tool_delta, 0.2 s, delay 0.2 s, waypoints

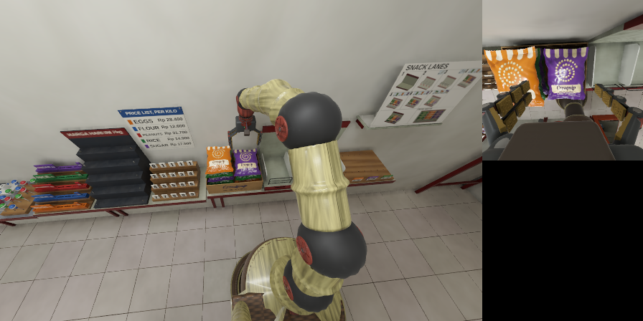R 21 649 594, -1 100 0, 100 1 9, 132. Base. Head -6 53. Camera 1789, 0 80 60, 100 0 0

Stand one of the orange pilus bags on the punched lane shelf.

R500501500 B500617500
